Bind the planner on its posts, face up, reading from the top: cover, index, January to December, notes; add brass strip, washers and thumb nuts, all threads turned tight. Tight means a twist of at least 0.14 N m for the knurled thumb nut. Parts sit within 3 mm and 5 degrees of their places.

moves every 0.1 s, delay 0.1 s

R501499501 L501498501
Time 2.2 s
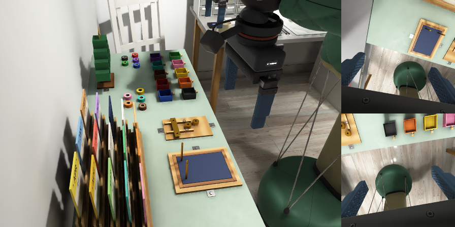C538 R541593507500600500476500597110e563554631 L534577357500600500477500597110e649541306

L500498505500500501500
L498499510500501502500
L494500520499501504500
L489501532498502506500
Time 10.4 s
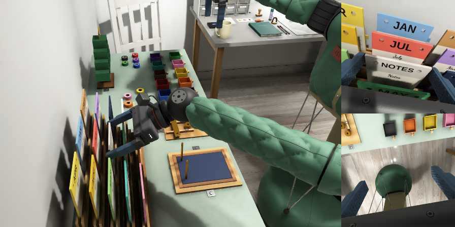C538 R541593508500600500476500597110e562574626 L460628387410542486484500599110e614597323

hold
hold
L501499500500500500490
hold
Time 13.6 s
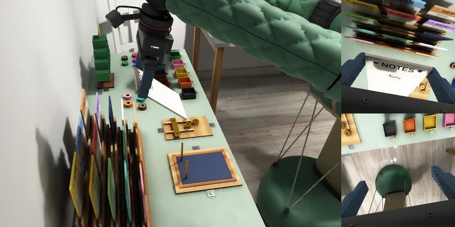C538 R541593508500600500476500597110e562574626 L485589392478597497484500599104e608562337

L528547504503500483500e492520500
L528549505503500483500
L528548505503500484500
L528548505503500484500
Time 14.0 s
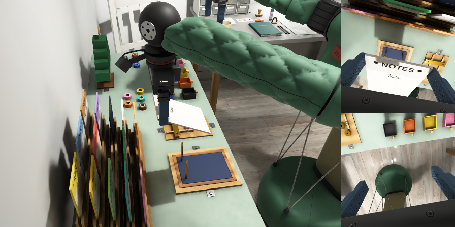C538 R541593508500600500476500597110e562574626 L496610394502600500484500599104e607570334

L528547505503500484500
L528546505503500484500e491526502
L527546505503500484500e491525503
L521542504502500486500e490525505
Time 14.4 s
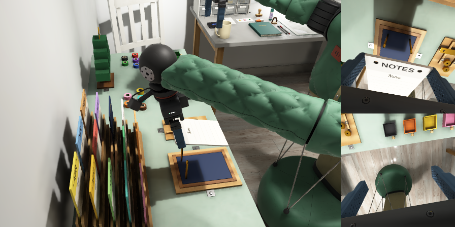C538 R541593508500600500476500597110e562574626 L508631396526597504484500599104e606580333

L514536502502500488500e489523507
L508527501502500492500
L504517500501500495500
L502507500
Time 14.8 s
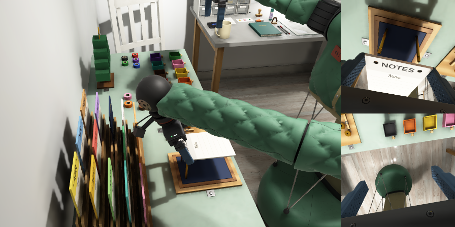C538 R541593508500600500476500597110e562574626 L513645396540591507484500599104e604588333

L501501500500500499500
hold
hold
hold
L501500500
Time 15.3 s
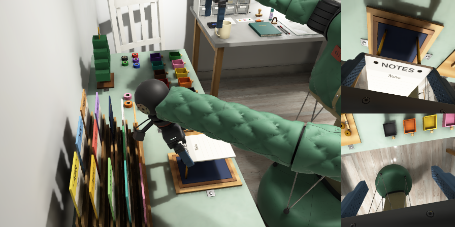C538 R541593508500600500476500597110e562574626 L513647396542591507484500599104e603590334

L501502500
L501504500
L501504500
L502504500
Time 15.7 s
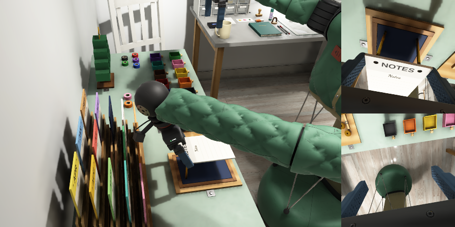C538 R541593508500600500476500597110e562574626 L513649397542591507484500599104e603590334

L502504499
hold
hold
hold
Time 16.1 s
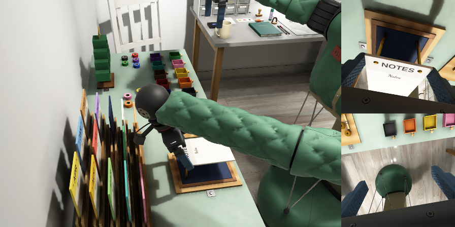C538 R541593508500600500476500597110e562574626 L513650396542591507484500599104e603592334

L501502500
L501508500
L501516500
L501522500
L501526500
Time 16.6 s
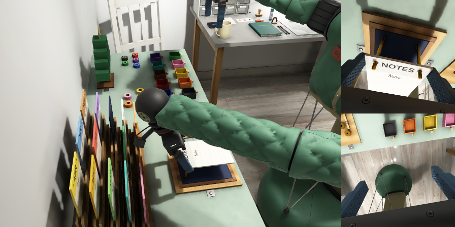C538 R541593508500600500476500597110e562574626 L513654397542591507484500599104e603594334

L501525500e492513507
L501518500
L501509500
L502504500
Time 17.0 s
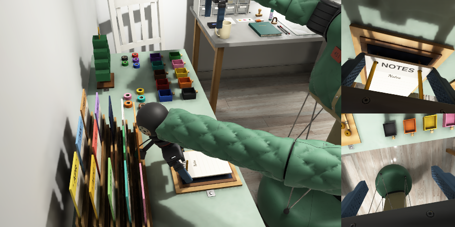C538 R541593508500600500476500597110e562575626 L513665397542590507484500599104e602598334

hold
hold
hold
L501498499500500500510
hold
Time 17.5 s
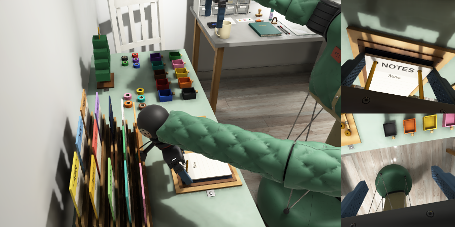C538 R541593508500600500476500597110e562575626 L513666397542591507484500599104e602599334

hold
L501499500
L501495500
L501489500500500501500
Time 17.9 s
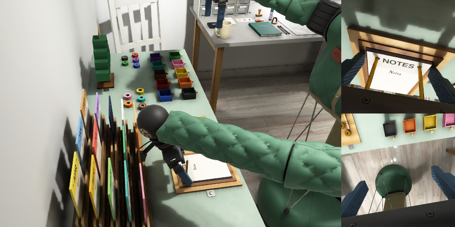C538 R541593508500600500476500597110e562575626 L513666396542591507484500599110e602599334

L501479500499500505500
L501468500498500510500
L501460499498500515500
L500457498497500518500e516478488
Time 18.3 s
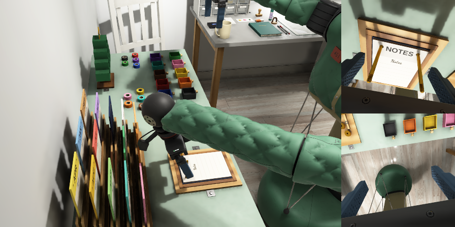C538 R541593508500600500476500597110e562575626 L513656397533594505484500599110e605595332

L497461495497500519500
L493468491497500519500
L490477486497500518500
L486482483497500519500
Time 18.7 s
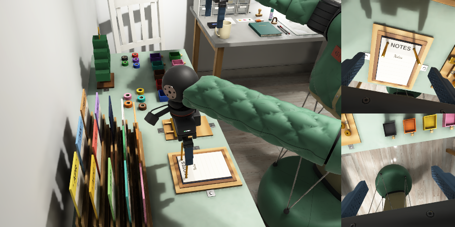C538 R541593508500600500476500597110e562575626 L511641394505600501484500599110e614586325

L484487481497500519500
L484489479497500519500
L484490479496500519500
L484490479496500519500
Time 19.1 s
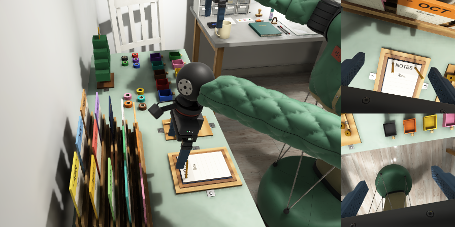C538 R541593508500600500476500597110e562575626 L504636385478597497484500599110e622585319

L483490479497500519500
L483489479497500519500e514504491
L483489478497500520500e514506491
L483488478496500520500
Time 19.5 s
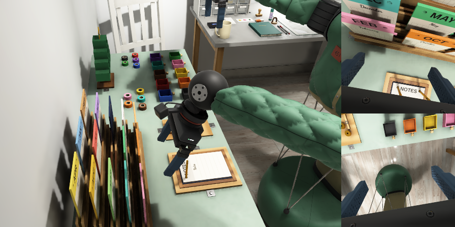C538 R541593507500600500476500597110e562575626 L496632376452587492484500599110e629586314

L484489479496500519500
L484489480497500519500
L484489479497500519500
L485488479497500519500
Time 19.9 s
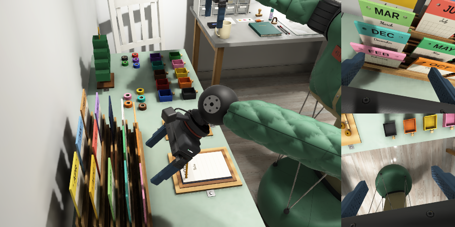C538 R541593507500600500476500597110e562574626 L488628367429570489484500599110e636590310

L486487480497500519500
L487488482497500518500
L490491486497500514500
L493493491498500510500
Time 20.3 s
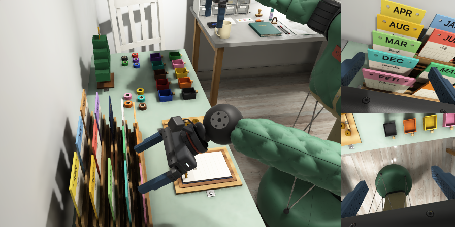C538 R541593507500600500476500597110e562574626 L482624359414549486484500599110e641595307

L496495496
L499496499499500502500
hold
hold
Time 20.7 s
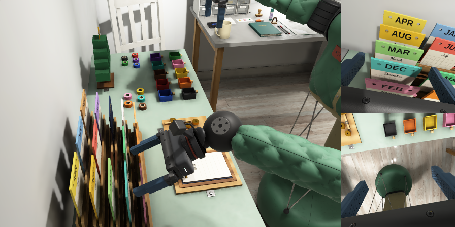C538 R541593507500600500476500597110e562574626 L480623357410542486484500599110e642598306

hold
hold
L501499501
hold
hold
L500498501
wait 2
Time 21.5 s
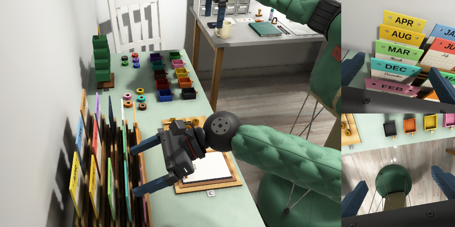C538 R541593507500600500476500597110e562574626 L480623357411542486484500599110e642598306

L499500501
L496502500
L492507500
L489511499
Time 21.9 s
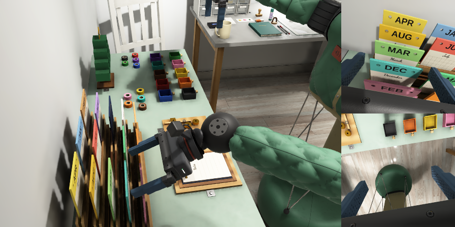C538 R541593507500600500476500597110e562574626 L478625357411542486484500599110e640599307

L490514499
L494513499e489507505
L498510501e492505504
L499507501e492504504
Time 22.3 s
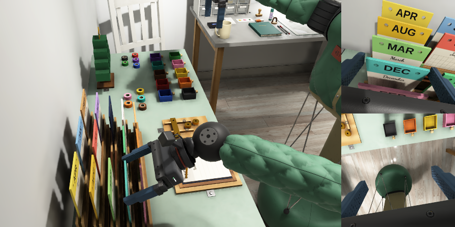C538 R541593507500600500476500597110e562574626 L474630356411542486484500599110e638601308

hold
hold
hold
hold
L501498500500500500490
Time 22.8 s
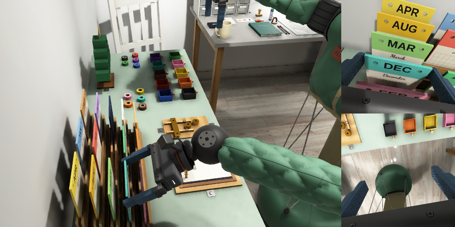C538 R541593507500600500476500597110e562574626 L474632356411542486484500599110e638601309

hold
hold
hold
L501495501
L501489501
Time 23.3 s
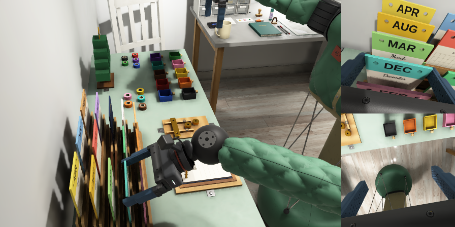C538 R541593507500600500476500597110e562574626 L474632356411542486484500599104e638601309

L501482501
L501476501
L501470501
L501463501
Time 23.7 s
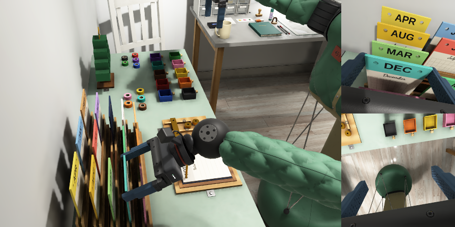C538 R541593507500600500476500597110e562574626 L474626356411542486484500599104e638599308

L501455501
L501449501e493478505
L501445501e492477506
L501442501500500500500e491477507
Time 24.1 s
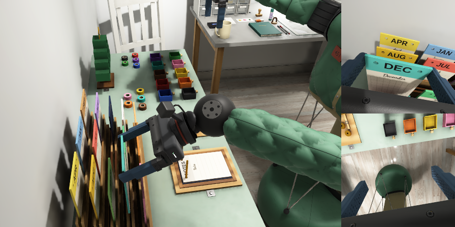C538 R541593507500600500476500597110e562574626 L474605356411542486484500599104e638588309

L503450503501499496500e489475509
L505459505502499489500e485473512
L507471508503500484500
L508484511503501482500
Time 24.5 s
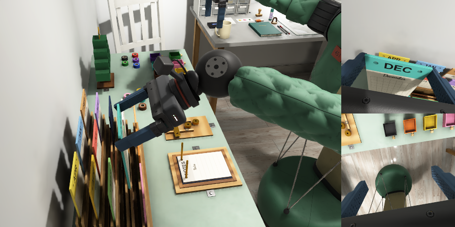C538 R541593507500600500476500597110e562574626 L475588357414549486484500599104e636580311

L509491510503500481500
L510493510503500480500
L511495510504500481500
L511499511504500481500
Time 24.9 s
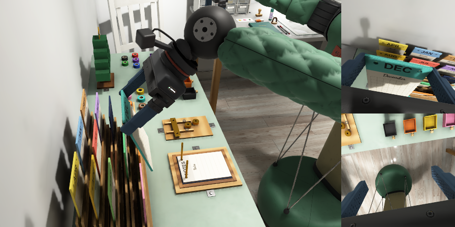C538 R541593507500600500476500597110e562574626 L478583361431572489484500599104e630571317

L513505513503500481500
L516513516503500481500
L518524519503499481500
L520531521503499481500e480504513
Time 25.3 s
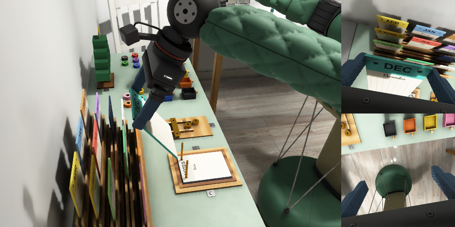C538 R541593507500600500476500597110e562574626 L484586366454588493484500599104e623567322

L522538523503500481500e482507511
L524541524504500481500
L525543524504500481500
L525545526504500480500
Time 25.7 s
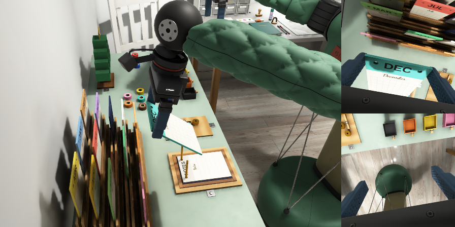C538 R541593508500600500476500597110e562574626 L493602375480598497484500599104e618569325

L524543525503500481500
L524543526503500481500e478519513
L524541525504500481500e477520514
L525543526504500480500e476523515
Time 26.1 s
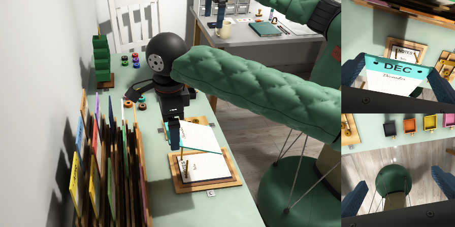C538 R541593508500600500476500597110e562574626 L503621386508600501484500599104e612576328

L521540521503500482500e479524514
L517539517503500484500e480524514
L511533510502500488500
L506522504502500493500
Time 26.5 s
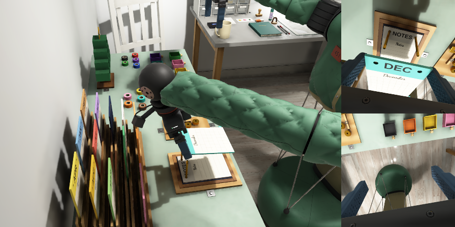C538 R541593508500600500476500597110e562575626 L512640396535594506484500599104e605584333

L503511501501500496500
L501503500
hold
hold
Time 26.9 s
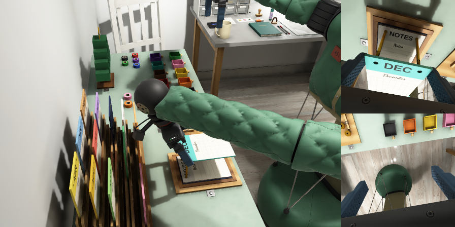C538 R541593508500600500476500597110e562574626 L513647397542591507483500599104e603588334

hold
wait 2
L502499498
hold
hold
